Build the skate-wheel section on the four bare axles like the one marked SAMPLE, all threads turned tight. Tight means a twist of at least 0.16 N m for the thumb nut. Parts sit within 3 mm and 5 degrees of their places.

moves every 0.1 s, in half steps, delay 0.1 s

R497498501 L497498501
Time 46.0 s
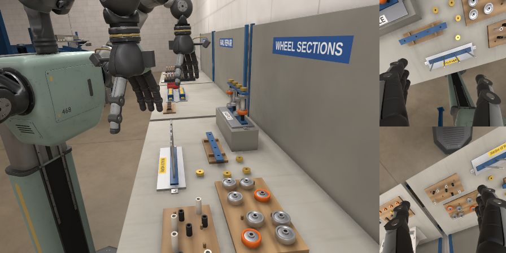C521 R470539371499600500532500595126t500425645i523574647m500574647r477574647e399459341 L495534467500600500467500406126t500576645i523426647m500426647r477426647e454461531

R497494501 L497494501
R498484499e504486502 L497484501e503486497
R498470499e504470500 L496470500e503470497
R497458501e504460502 L496458498e503460497
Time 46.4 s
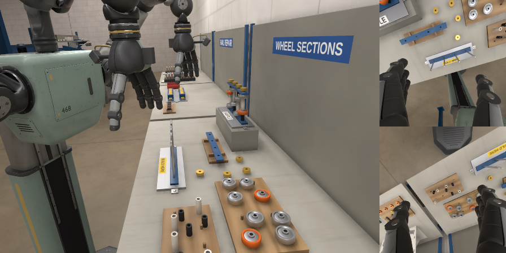C521 R470535371499600500532500595126t500425645i523574647m500574647r477574647e399456341 L495530467499600500467500406126t500576645i523426647m500426647r477426647e454457531

R496448500e500456504 L498448499e499454493
R496450500e500456504 L497450501e499456493
R497456501e504460502 L497456501e502458496
R497460501e504460500 L497460501e503460497
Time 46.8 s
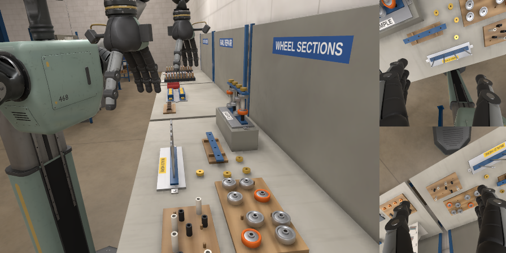C521 R470525371499600500532500595126t500425645i523574647m500574647r477574647e398446342 L495520467499600500467500406126t500576645i523426647m500426647r477426647e453448531

R498458499e504460502 L498456499e503458497
R498458499e504460502 L498458499e503460497
R497458501e504460502 L497458501e502458496
R497460501e504462500 L496460500e503460497
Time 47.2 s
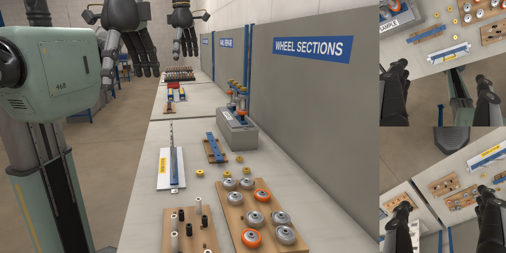C521 R470516371499600500532500595126t500425645i523574647m500574647r477574647e398437342 L495511467499600500467500406126t500576645i523426647m500426647r477426647e453439531

R497460501e504460500 L496458500e503460497
R497462501e504460500 L497462501e505460498
R496468500e506462496 L498468499e506462500
R496480498e506476496 L498480499e506476500
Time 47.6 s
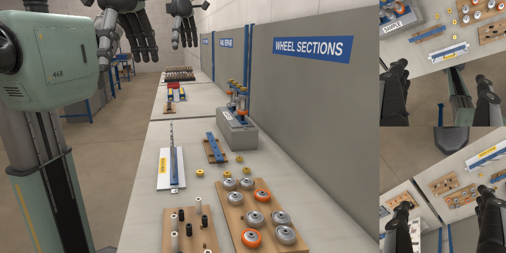C521 R470508371499600500532500595126t500425645i523574647m500574647r477574647e399428341 L495503467500600500467500406126t500576645i523426647m500426647r477426647e453430531

hold
hold
hold
hold
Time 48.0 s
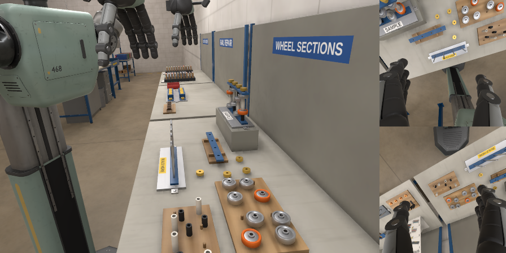C521 R470507371499600500532500595126t500425645i523574647m500574647r477574647e399427341 L495502467499600500467500406126t500576645i523426647m500426647r477426647e454429531

hold
R497498501 B500500503
B501502512
B501504527
B501506541
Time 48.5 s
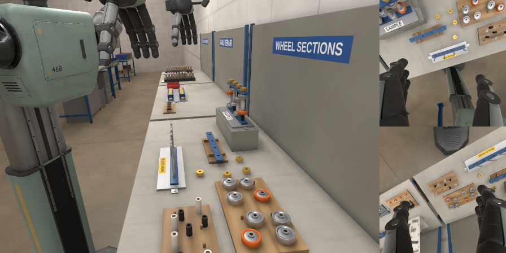C521 R472507373499600501530500595126t500425645i523574647m500574647r477574647e404427343 L494502470500600501470501405126t500576645i523426647m500426647r477426647e451429535

B502507553
B503509562
B503510568
B502510572
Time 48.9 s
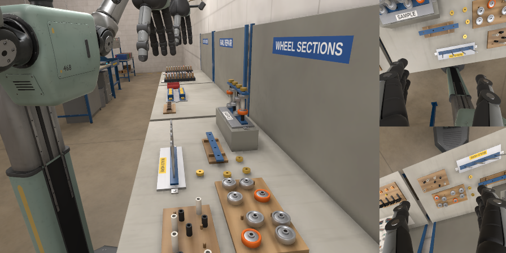C521 R485507394499600500513500599126t500425645i523574647m500574647r477574647e424427353 L491502493499600500486500401126t500576645i523426647m500426647r477426647e436429550

B502510570
B502510567
B502509561
B502507550
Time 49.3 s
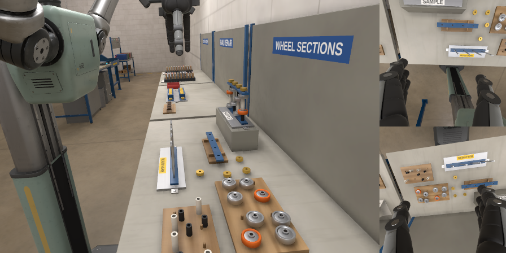C521 R496507422499600500492500600126t500425645i523574647m500574647r477574647e445427368 L481502521499600500507500400126t500576645i523426647m500426647r477426647e415429564

B501505537
B501503523
hold
hold
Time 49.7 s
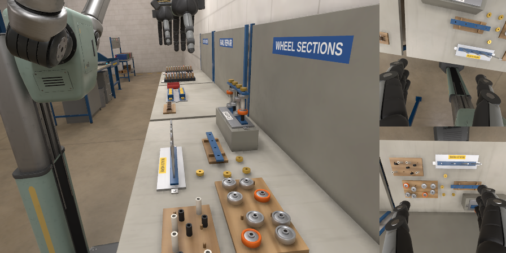C521 R499507436499600500482500598126t500425645i523574647m500574647r477574647e452427375 L474502533499600500517500401126t500576645i523426647m500426647r477426647e407429568

hold
hold
hold
L497500503
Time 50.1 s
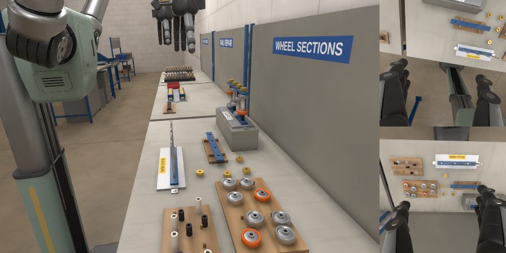C521 R499507435499600500482500598126t500425645i523574647m500574647r477574647e451427375 L475502531499600500517500401126t500576645i523426647m500426647r477426647e408429568

hold
hold
hold
R512536481500492500500t500502500i500498500m500498500r500498500 L493530517
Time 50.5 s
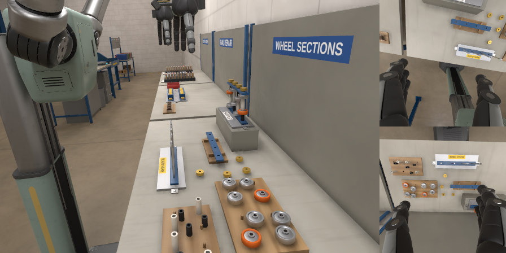C521 R499507436499600500482500598126t500425645i523574647m500574647r477574647e451427375 L475502532499600500517500401126t500576645i523426647m500426647r477426647e408429568

R525574465500484500500t500505500i500495500m500495500r500495500 L489564537
R530592463500476500500t500508500i500492500m500492500r500492500e548550468 L493584545
R530594465501470498500t500510500i500490500m500490500r500490500e547552470 L493590545501500498500
R525594465501466498500t500510500i500489500m500489500r500489500e540548475 L489594543e507558552
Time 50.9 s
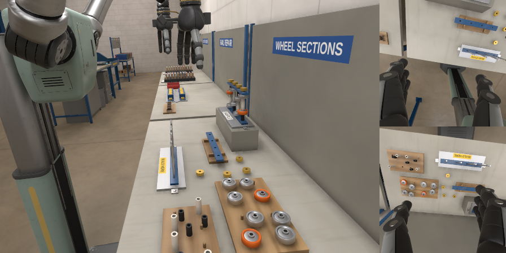C521 R505523429499600500469500595119t500431645i523567647m500567647r477567647e460437369 L473517540499600500517500401126t500576645i523426647m500426647r477426647e408438578

R523592466501462498500t500508500i500489500m500489500r500489500e542556476 L486590544e510566556
R521592465499456497500t500507499i500489499m500489499r500489499e547568474 L485588548e504562547
R523592464498452499500t500506499i500489499m500489499r500489499e543568479 L487586549e500552537
R525592465500450500500t500506500i500489500m500489500r500489500e538566481 L489572543
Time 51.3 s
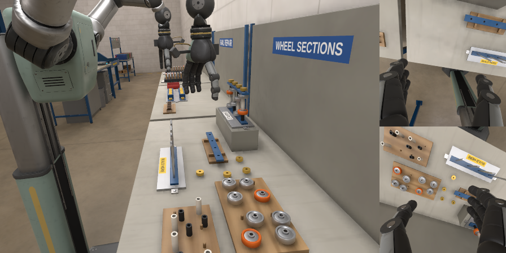C521 R511544422500600500441500581095t500440645i523553647m500553647r477553647e469450363 L471537550500600500517500401126t500576645i523426647m500426647r477426647e408451589

R527592466501448498500t500507499i500495500m500495500r500495500e534568481 L493552534e498540525
R526594463501446498500t500509499i500495500m500495500r500495500e532574481 L494528519e502530516
R526592463501448498500t500510500e528576484
R526590463501450498500t500502500i500496500m500496500r500496500e525574486
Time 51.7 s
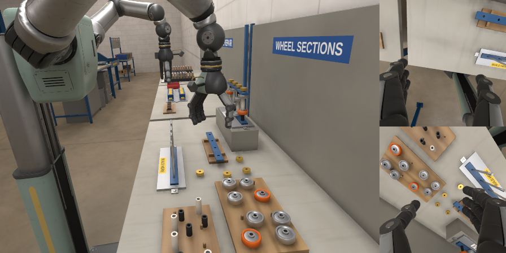C521 R517565414499600500414499552080t500448645i523545646m500545646r477545646e476466359 L471547557500600500517500401126t500576645i523426647m500426647r477426647e408457593

R527592461500454500500t500513500i500491500m500491500r500491500e523576490
R529592462500458500500t500501500i500500501m500500501r500500501e519576491
R529592462499462497500t500503500i500502500m500502500r500502500e517572496
R529588462499468497500e513566499
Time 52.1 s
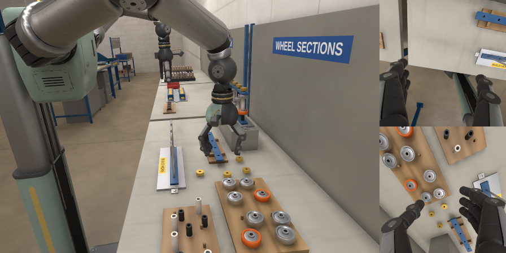C521 R523586406499600500402499520068t500455645i523541647m500541647r477541647e480482356 L470547557500600500517500401126t500576645i523426647m500426647r477426647e408457593

R527582461501472498500e510558502
R524566467501480498500e507544503
R520548473501488498500e509530510
R510524487
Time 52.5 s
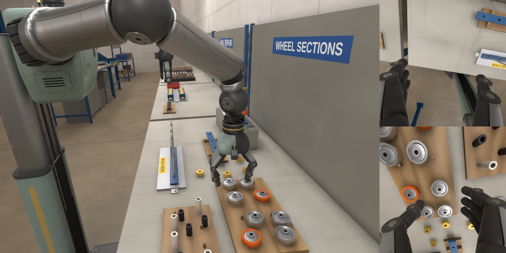C521 R530603398500600500400500502072t500454645i523544646m500544646r477544646e482492357 L471547557500600500517500401126t500576645i523426647m500426647r477426647e408457593

R502506496
R496498498500500500500
hold
hold
hold
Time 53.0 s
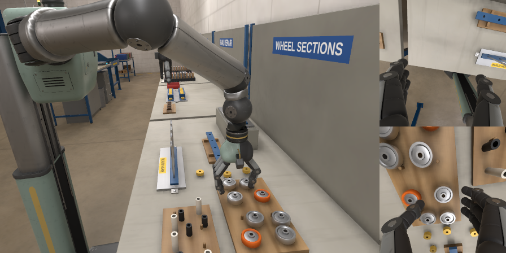C521 R530605397500600500400500501072t500454645i523544646m500544646r477544646e482492357 L470547557500600500517500401126t500576645i523426647m500426647r477426647e408457593

L496498498
R496496500
hold
L496498498
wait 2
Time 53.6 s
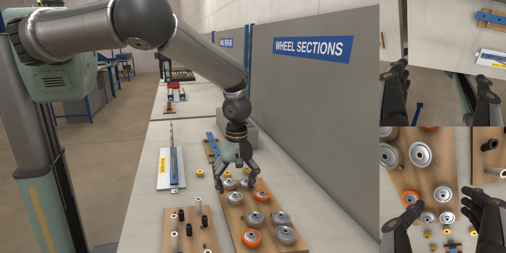C521 R530604397500600500400500501072t500454645i523544646m500544646r477544646e481492357 L470547556500600500517500401126t500576645i523426647m500426647r477426647e407457593

R500526500t500503500i500496500m500496500r500496500
R500550500t500507500i500493500m500493500r500493500
R500548500t500510500i500490500m500490500r500490500
R500532500t500512500i500489500m500489500r500489500
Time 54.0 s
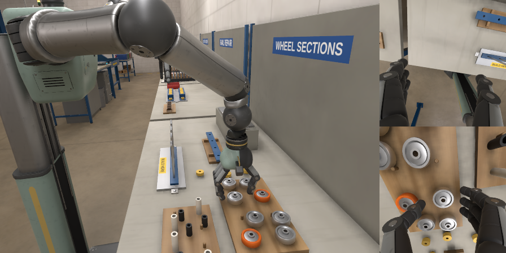C521 R531612397500600500400500501061t500459645i523538646m500538646r477538646e483497359 L470547556500600500517500401126t500576645i523426647m500426647r477426647e407457593

R498518499t500503500i500498500m500498500r500498500
R496508498t500514497i500493499m500493499r500493499
Rt500502500i500498500m500499500r500498500
Rt500504500i500496500m500500501r500496500
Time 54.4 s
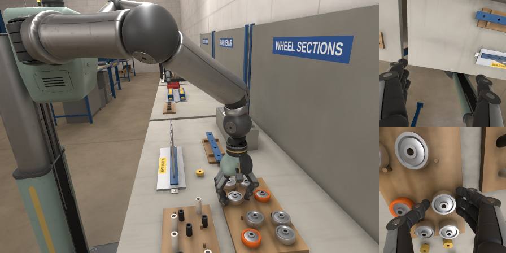C521 R530615397500600500400500501045t500469644i523531646m500532646r477531646e483498359 L470547556500600500517500401126t500576645i523426647m500426647r477426647e407457593

Rt500508499i500496500m500495500r500496500
Rt500521494i500489498m500488498r500489498
R498494499t500524492i500488497m500485497r500488497
R498488499t500515495i500493498m500488497r500493498
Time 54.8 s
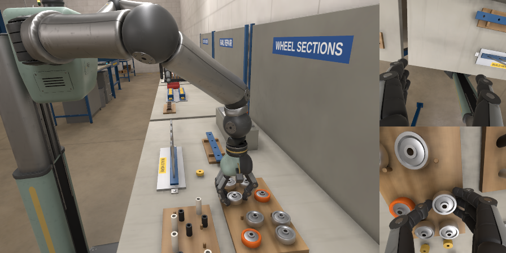C521 R531615397500600500400500501042t500474644i523523645m500533647r477524645e483498359 L470547556500600500517500401126t500576645i523426647m500426647r477426647e407457593

R496476500t500511498i500498501m500488498r500496500
R492460503500498500500t500507499i500502501m500489498r500498500
R476442521500490500500t500504499i500503501m500491498r500500501
R457428541500480500500t500503500i500504501m500492499
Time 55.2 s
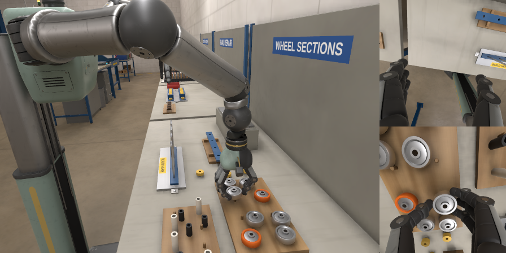C521 R529607399500600500400500498043t500473644i523523646m500533647r477525646e482494357 L470547556500600500517500401126t500576645i523426647m500426647r477426647e407457593

R443424554500468500500t500501500m500493499r500501500
R436430560500458500500t500501500r500502500e498454506
R434438561498446499500t500501500i500502500m500494499
R433440563498438499500
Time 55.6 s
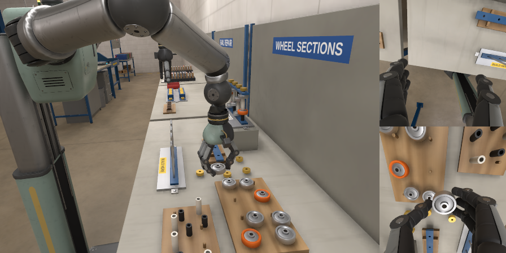C521 R516592412501600500406501467044t500471645i523526646m500532647r477526646e480484357 L470547556500600500517500401126t500576645i523426647m500426647r477426647e408457593

R431444567499432502500t500501499m500495499
R430446566499428502500
R429446568500426500500r500501500e510458539
R429450568500428500500t500502500e510456543
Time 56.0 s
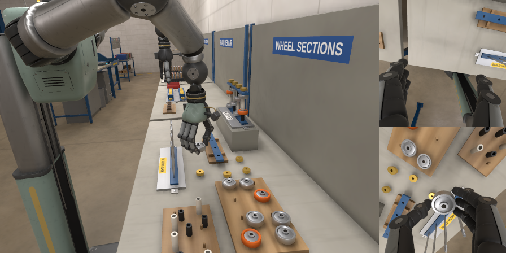C521 R501580426501600500436501423044t500470645i523527646m500532647r477527646e482475363 L470547556500600500517500401126t500576645i523426647m500426647r477426647e408457593

R426452569499434502500m500496500e513462553
R426456569499442502500t500502500i500501500e513464557
R428462570500452500500e513466564
R432472565502460501500e510472565
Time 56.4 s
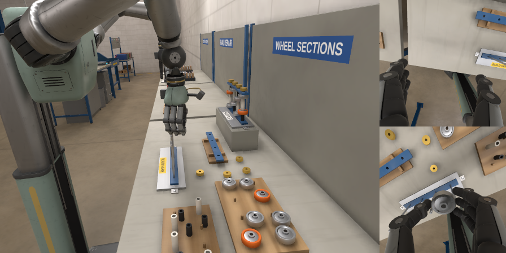C521 R485571442501600500476500403044t500470645i523528646m500532647r477528646e484467375 L470547557500600500517500401126t500576645i523426647m500426647r477426647e408457593

R444490553501474503500e511486557
R455502540499484502500e514500551
R474504522500492500500e509506530
Rm500497499e503504508
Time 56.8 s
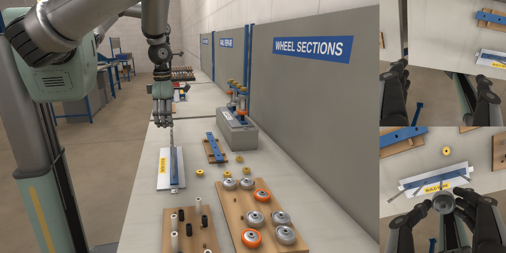C521 R476570451500600499490500400044t500470645i523528646m500532647r477528646e486465386 L470547557500600500517500401126t500576645i523426647m500426647r477426647e408457593

R497500497502500501500
hold
R501502498
R515518500501500503500
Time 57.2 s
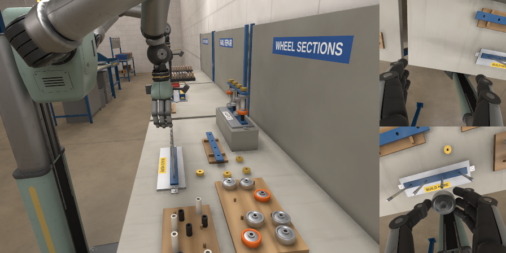C521 R476571451500600500490500400044t500470645i523528646m500532647r477528646e487466386 L470547556500600500517500401126t500576645i523426647m500426647r477426647e408457593

R529534499502500505500 L498498499
R523534496
R509524495
R500518496
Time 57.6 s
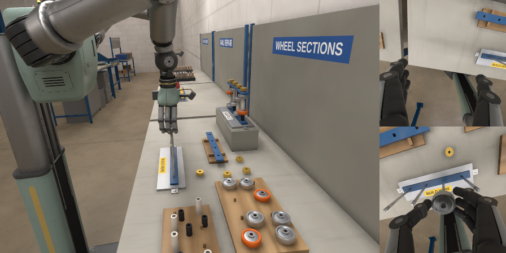C521 R480577451497600501490501400044t500470645i523528646m500532647r477528646e489471385 L470547557500600500517500401126t500576645i523426647m500426647r477426647e408457593

R496518498
R496530498500494500500
R498544499498490504500
R501548498499490517500e511536511
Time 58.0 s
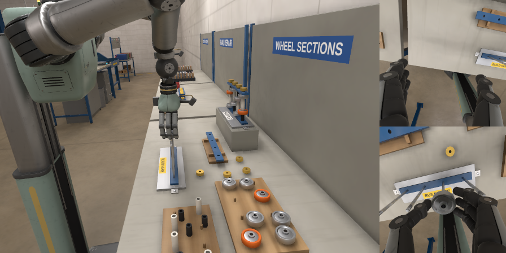C521 R480584451496600500494500400044t500470645i523528646m500532647r477528646e490476387 L470546557500600500517500401126t500576645i523426647m500426647r477426647e408457593

R503544497500492530500e509534499
R503540497503492536500
R503536497503492536500
R503534499501492535500
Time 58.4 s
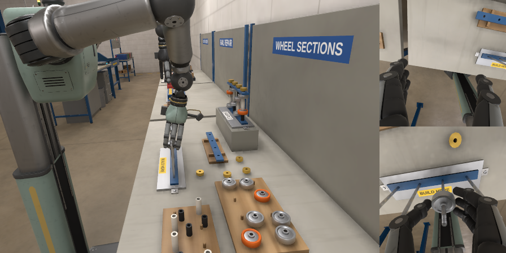C521 R481594451472596500501500400044t500470645i523528646m500532647r477528646e492484388 L470547557500600500517500401126t500576645i523426647m500426647r477426647e408457593

R503534499498490536500
R502534501498490536500
R502536501498490532500
R500548500499484517500
